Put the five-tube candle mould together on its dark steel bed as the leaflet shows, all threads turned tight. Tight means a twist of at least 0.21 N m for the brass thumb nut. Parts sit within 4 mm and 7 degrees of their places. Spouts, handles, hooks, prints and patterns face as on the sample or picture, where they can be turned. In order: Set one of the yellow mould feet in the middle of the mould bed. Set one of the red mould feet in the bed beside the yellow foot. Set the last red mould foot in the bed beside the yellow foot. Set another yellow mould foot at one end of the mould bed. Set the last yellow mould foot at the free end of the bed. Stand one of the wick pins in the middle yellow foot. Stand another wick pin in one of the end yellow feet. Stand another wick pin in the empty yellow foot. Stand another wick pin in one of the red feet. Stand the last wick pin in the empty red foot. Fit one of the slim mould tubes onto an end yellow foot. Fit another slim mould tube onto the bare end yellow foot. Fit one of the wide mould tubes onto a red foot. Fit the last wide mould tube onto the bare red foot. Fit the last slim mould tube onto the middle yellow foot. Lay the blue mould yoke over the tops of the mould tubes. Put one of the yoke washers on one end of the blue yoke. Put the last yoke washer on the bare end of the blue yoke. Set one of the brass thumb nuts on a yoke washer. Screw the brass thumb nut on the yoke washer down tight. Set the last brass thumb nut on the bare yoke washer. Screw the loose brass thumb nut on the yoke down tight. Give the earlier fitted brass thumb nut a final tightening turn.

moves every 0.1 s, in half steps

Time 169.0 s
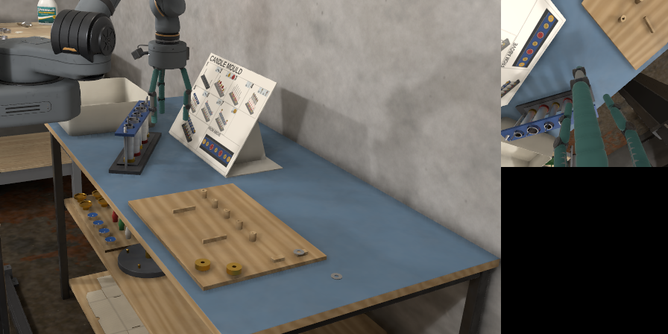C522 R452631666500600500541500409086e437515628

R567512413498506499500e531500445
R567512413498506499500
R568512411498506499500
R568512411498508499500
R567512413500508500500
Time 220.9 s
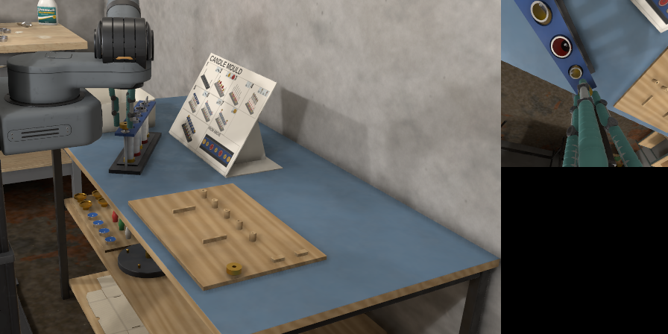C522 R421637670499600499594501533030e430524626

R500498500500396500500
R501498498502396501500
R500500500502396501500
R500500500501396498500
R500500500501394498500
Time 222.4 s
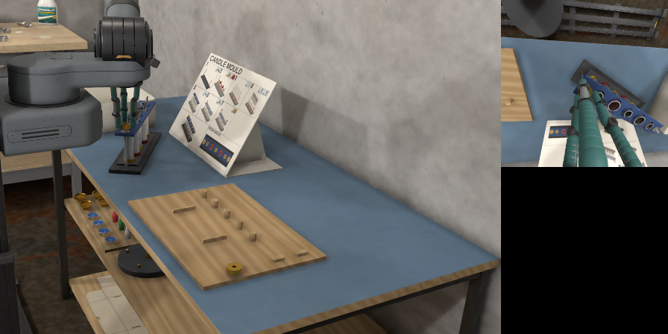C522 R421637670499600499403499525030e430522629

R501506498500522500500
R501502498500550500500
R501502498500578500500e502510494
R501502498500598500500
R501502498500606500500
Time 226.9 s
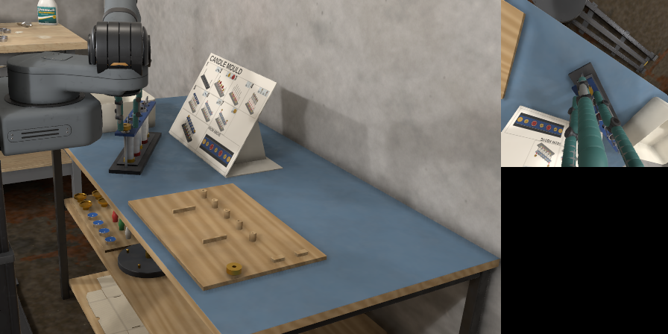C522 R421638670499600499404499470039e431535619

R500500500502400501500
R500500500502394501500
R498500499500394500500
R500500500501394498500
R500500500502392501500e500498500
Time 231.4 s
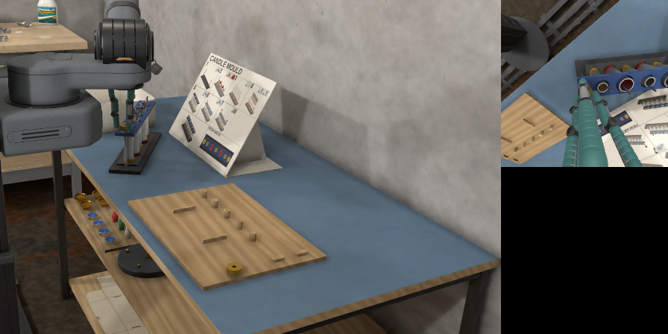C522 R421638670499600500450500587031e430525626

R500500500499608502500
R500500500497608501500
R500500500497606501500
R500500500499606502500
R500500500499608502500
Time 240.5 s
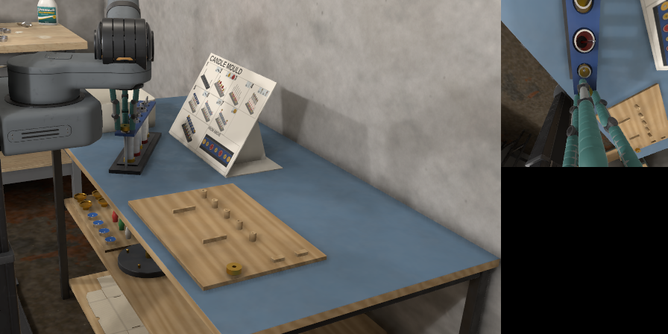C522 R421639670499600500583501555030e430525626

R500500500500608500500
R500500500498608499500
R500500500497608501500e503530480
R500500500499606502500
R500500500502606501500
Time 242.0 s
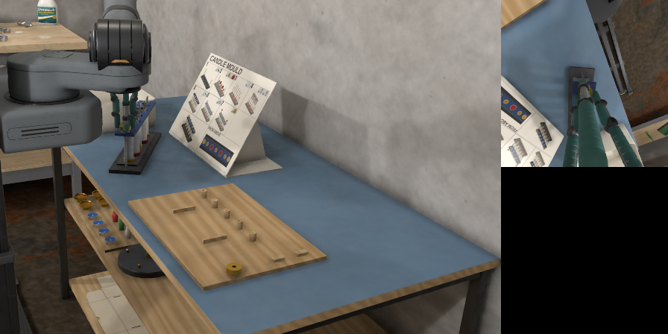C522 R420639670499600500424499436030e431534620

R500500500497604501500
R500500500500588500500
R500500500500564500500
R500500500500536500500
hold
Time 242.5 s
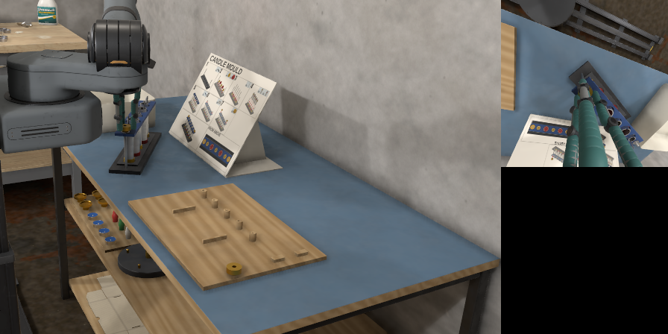C522 R420639670499600500400499499030e431536619

hold
hold
R500500500500500500510
R500500500500500500509
hold
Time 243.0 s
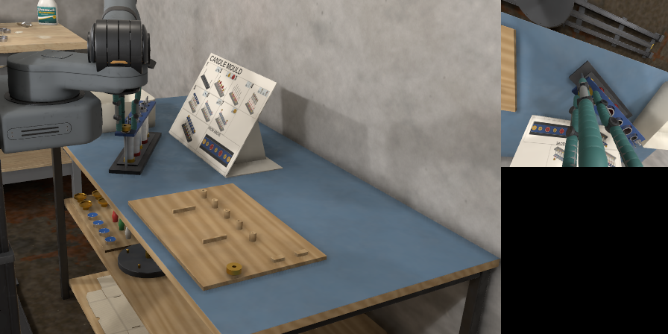C522 R420639670499600500400499500037e431536619

hold
R500500500500486500500
R500500500500464500500
R500500500500438500500
R500500500500416500500
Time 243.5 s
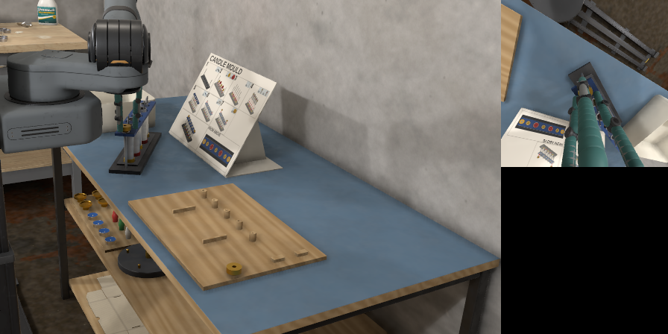C522 R420639670499600500403499474039e431535619

R499500502500402500500e500494506
R500500500500398500500
R500500500502396501500
R502500501502396501500
R500500500500398500500
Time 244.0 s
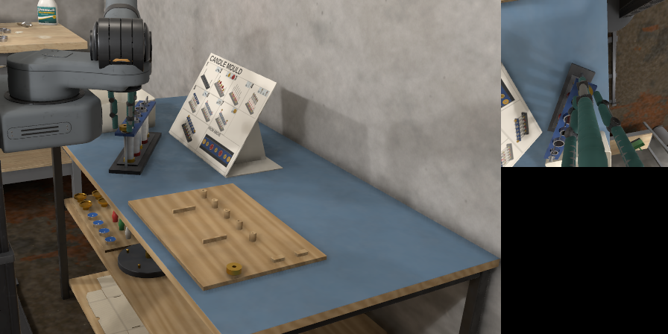C522 R421639670499600500455499411039e431532621

R500500500501398498500
R500500500502396501500e501496504
R501500498500398500500
R500498500500398500500
R499500502502396501500
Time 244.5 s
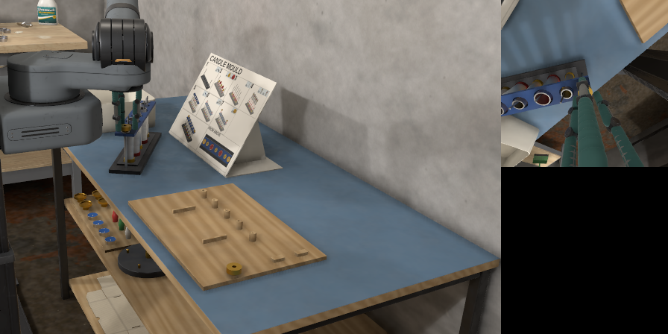C522 R421639670499600499556500417039e431530623

R500502500502396501500
R501500498500398500500
R500498500500398500500
R499500502500398500500e499498502
R500502500501398498500
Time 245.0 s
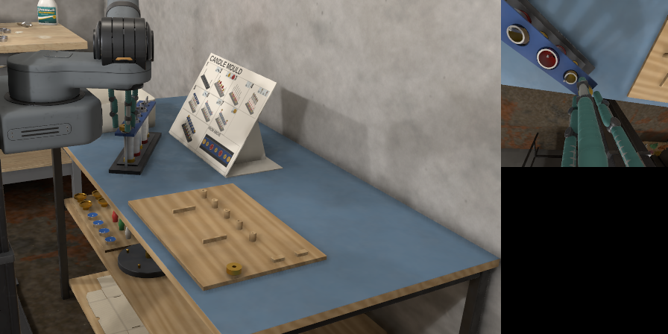C522 R421639670499600500600501499039e431528624

R501500498500396500500
R500500500500396500500
R500500500502398501500
R500500500502398501500
R500500500500398500500
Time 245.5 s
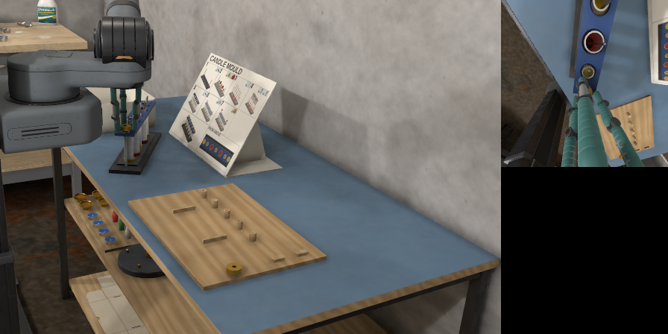C522 R421639670499600500565501576039e431526625

R500500500501408498500e497500503
R500500500500426500500
R501500498500450500500
R500500500
hold
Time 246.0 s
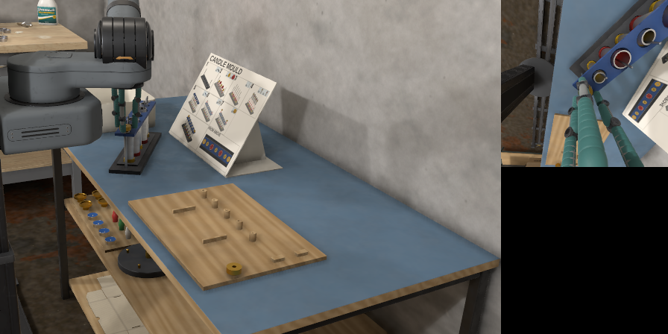C522 R421639670499600500503500600039e430526626

R500500500500500500500
R500500500
hold
R500500500500502500485
hold
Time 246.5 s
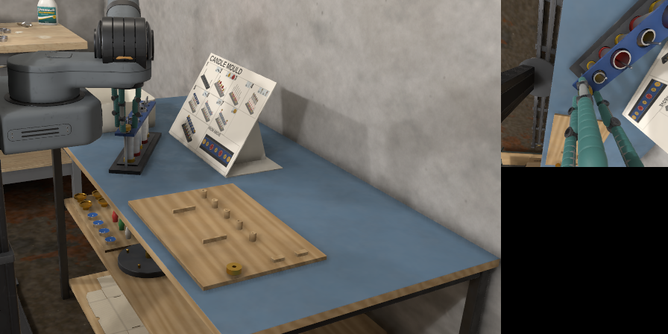C522 R421639670499600500504500600039e430526626

R500500500
hold
hold
hold
R500500500500512500500
R500500500500534500500
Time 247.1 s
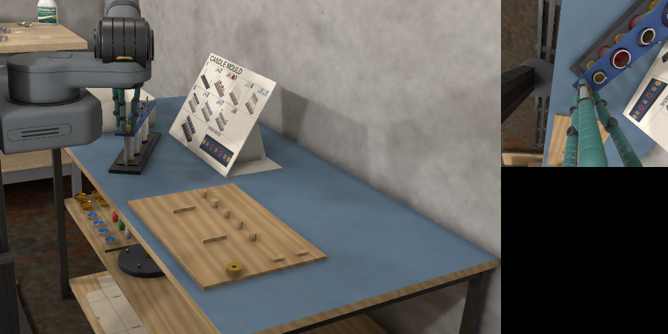C522 R421639670499600500507501600030e430526626

R500500500500562500500
R500500500500586500500
R500500500498598499490
R500500500498602499500
R500500500498604499500
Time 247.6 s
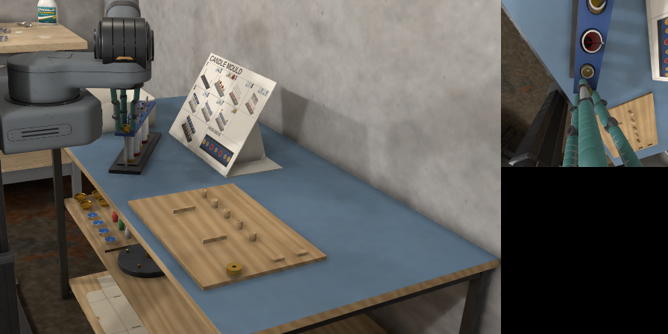C522 R421639670499600500575501566030e430527626

R500500500500606500500
R500500500500604500500
R500500500499604502500
R500500500499604502500
R500500500499604502500e503520486
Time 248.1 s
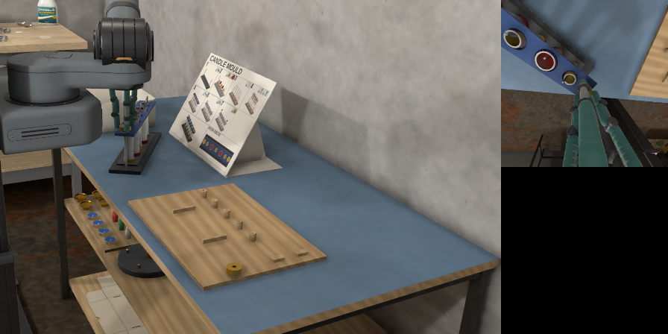C522 R421639670499600500597501475030e430528625

R500500500497604501500
R500500500500604500500
R500500500500604500500
R500500500499604502500
R500500500499604502500
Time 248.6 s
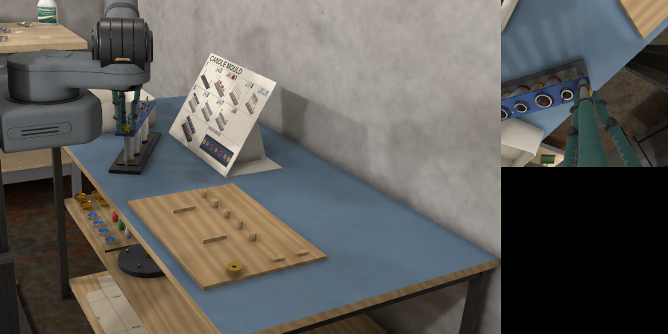C522 R421639670499600500533500406030e431531622

R500500500497604501500
R500500500497604501500e502512494
R500500500500604500500
R500500500500604500500
R500500500500604500500
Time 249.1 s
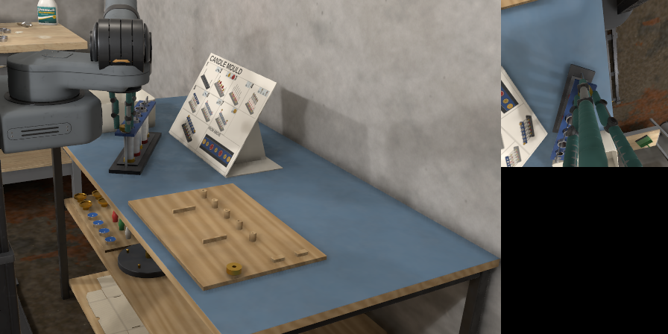C522 R420639670499600500441499420030e431533621

R500500500500594500500
R500500500497576501500
R500500500497548501500
R500500500500522500500
hold
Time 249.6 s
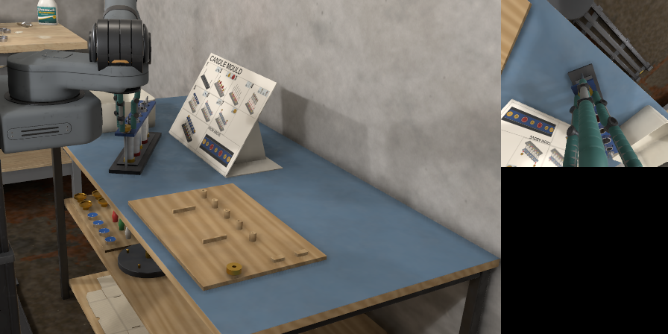C522 R420639670499600500406499465030e431535620

R500500500500500500500
hold
hold
R500500500500500500515
hold
hold
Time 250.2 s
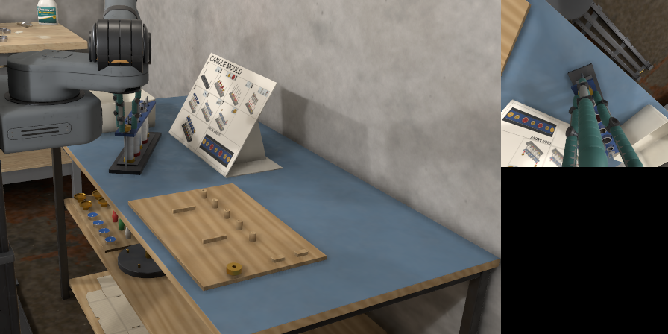C522 R421639670499600500406499466038e431535620

hold
hold
hold
R500498500
hold
R500492500
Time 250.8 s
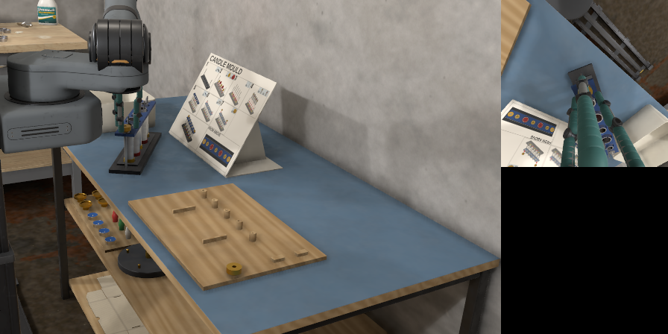C522 R420639670499600500406499466045e431534620

R500482500
R505474491
R514472477e508480471
R527476456500494500500
R540488431500488500500
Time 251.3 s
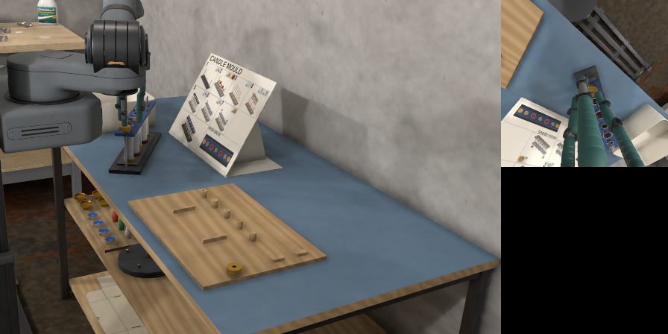C522 R425633663499600500407499463045e432529614

R550502413500480500500
R554510406498474499500
R554514406498470499500
R556516409498468499500
R554516408498466499500e525470456
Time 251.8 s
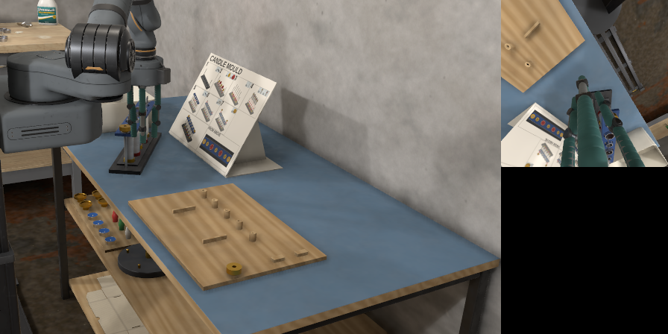C522 R440636638500600500420500440045e438521597

R553518410498464499500
R552518414497464501500
R549516415497464501500
R549516417498462499500
R546516420498462499500
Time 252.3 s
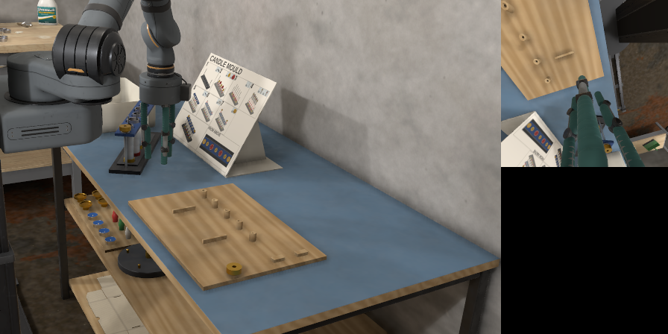C522 R453640615499600500445499416045e446516586

R545516422500464500500
R546516425500464500500
R547516423499464497500
R545516422499462497500
R545514422498462499500e533508458
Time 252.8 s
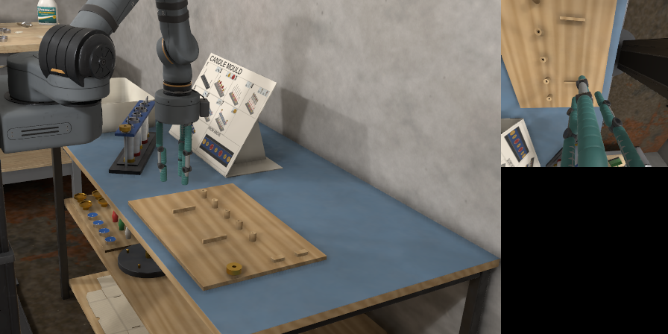C522 R465644596500600500474500404045e455515577

R547514423500464500500
R547516421500464500500
R548518419498462499500
R549518415498462499500
R552516414499462497500
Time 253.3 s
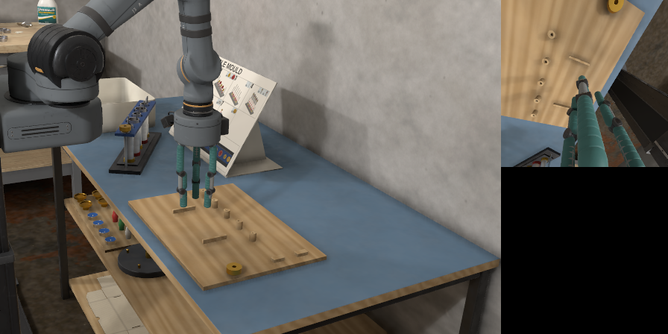C522 R479649572499600500511500401045e466518564

R553516410501464498500e544512432
R554518408500466500500e543518428
R556520407498468499500e537522426
R556522407498470499500
R553522410499474497500
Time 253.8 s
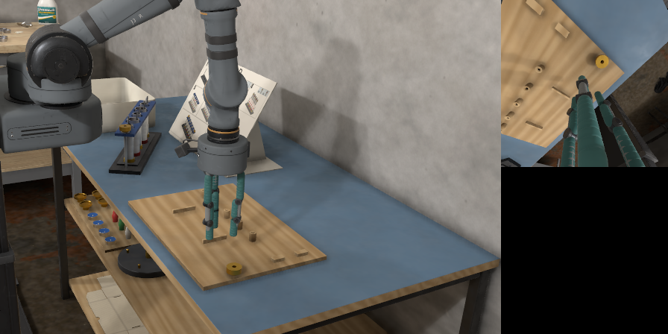C522 R492654550499600500538501407045e478523544

R551524418499480497500
R539522435498488499500
R527518458498494499500
R515514480
hold
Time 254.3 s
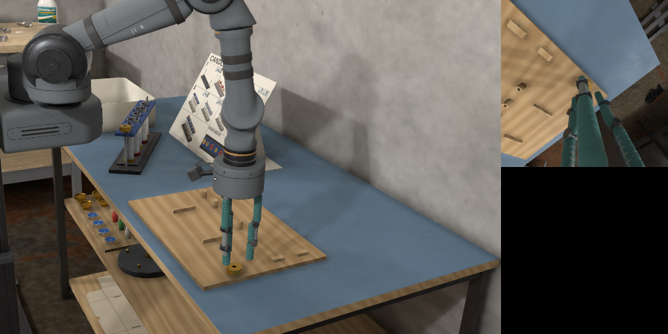C522 R501660535499600500547500412045e484529532

hold
hold
hold
R500512500
R501526498
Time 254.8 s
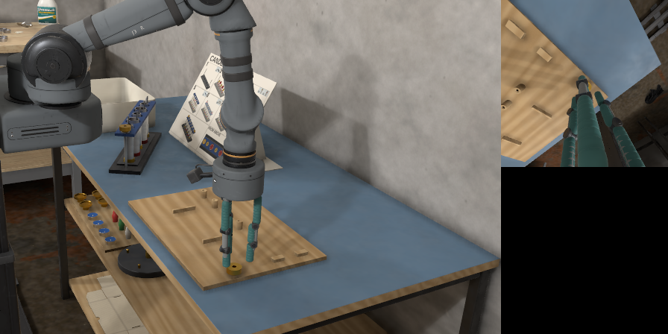C522 R501661535500600500547500412045e485529532

R501532498
R500528500
R499516502
hold
R500500500
hold
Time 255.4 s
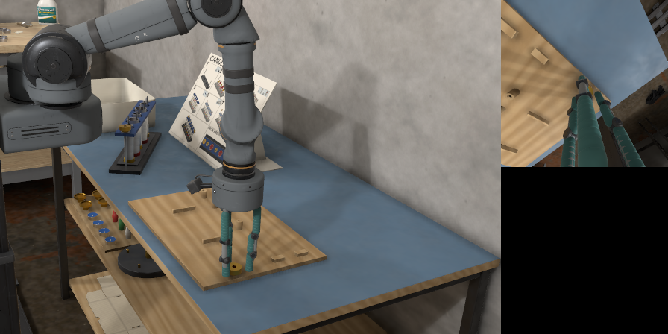C522 R501666535500600500547500412045e487534533

R500500500500500500480
R500500500500502500500
hold
hold
hold
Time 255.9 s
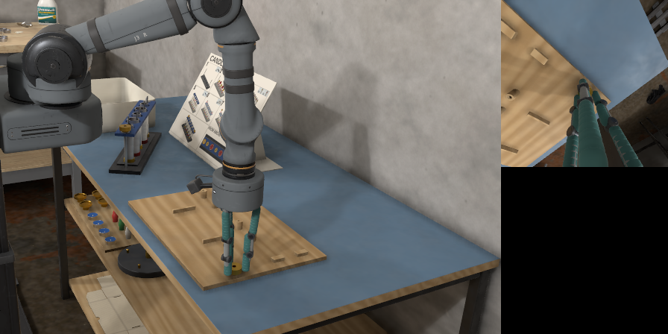C522 R501666535500600500546500411030e487534533

hold
R500498500500498500500
R499490502500498500492
R497478509
R489466532
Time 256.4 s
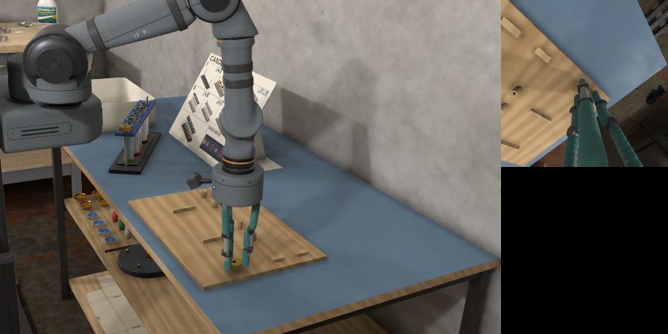C522 R501663536500600500547500412030e486532533

R483460558
R475462582e469468561
R470466597
R466470601
R466474602
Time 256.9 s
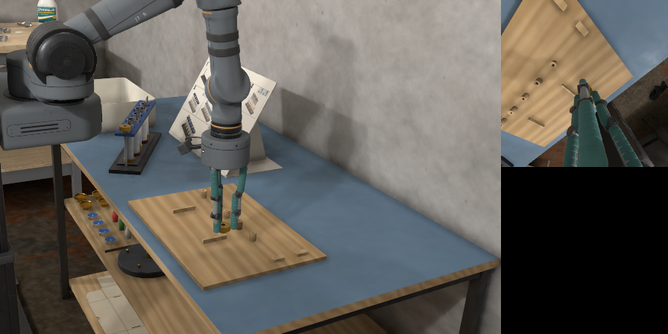C522 R494654557500600499547499412030e479523550

R467478605
R465478604
R466478602
R468478603502500501500
R468478603
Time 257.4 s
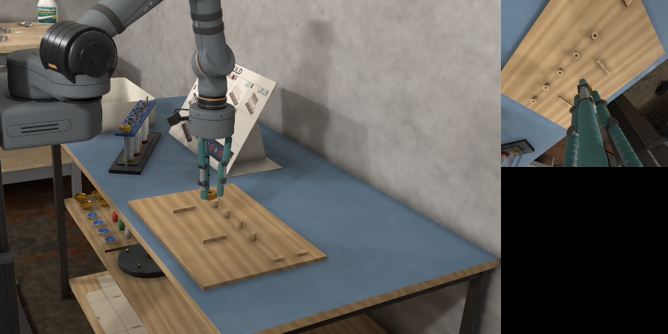C522 R484647588500600499547499412030e470518570

R465478604
R467478605
R468478603
R468478603
R468478603
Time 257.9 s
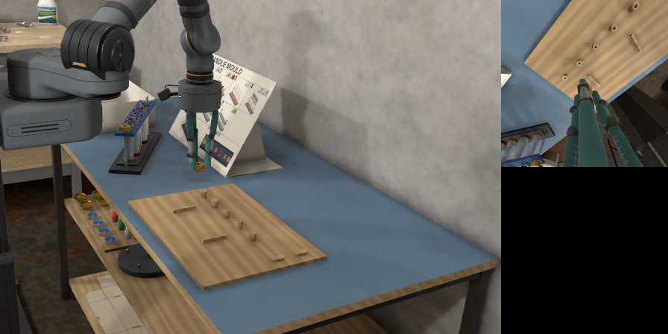C522 R475641616500600499547499412030e462517587

R468478603e477506551
R468480603e477510551
R468478603e478508552
R468476603502500501500e483508558
R468480603e482514559
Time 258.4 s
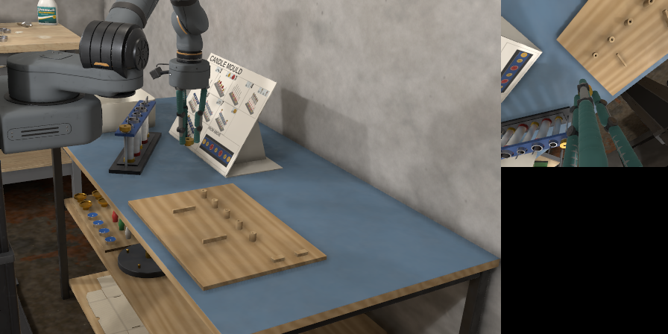C522 R466635644499600499547500412030e456519603

R467478605
R468478603
R468478603
R468478603
R468480603
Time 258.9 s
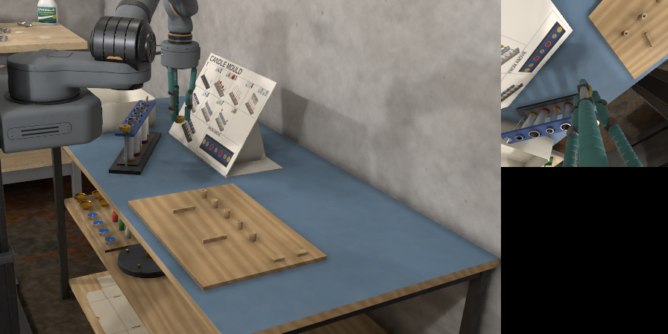C522 R457629672499600499547500412030e451523621

R468480603
R468480603
R467480605
R465482604502500501500
R468486597
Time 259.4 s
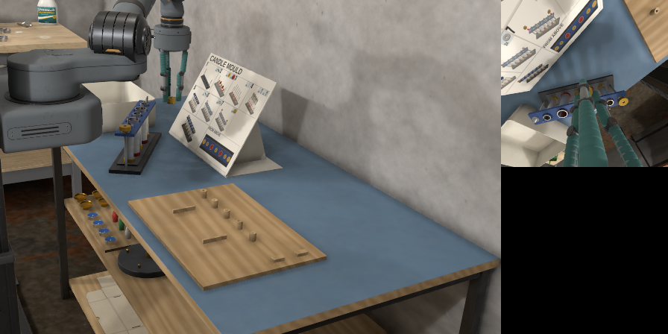C522 R447624700498600499547500412030e445532642

R473490586
R481496563
R489504539
R496504518
hold
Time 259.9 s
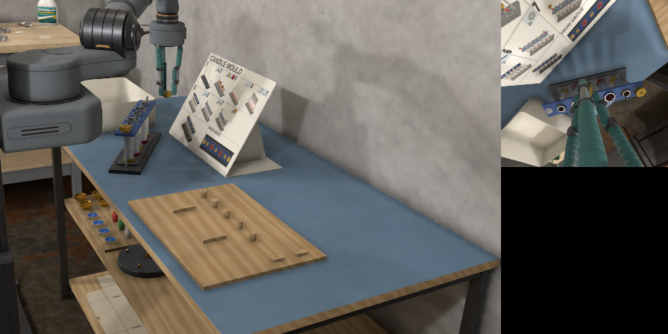C522 R443624712499600499547500412030e439539655

hold
hold
B500501500
B500509500
B500522500
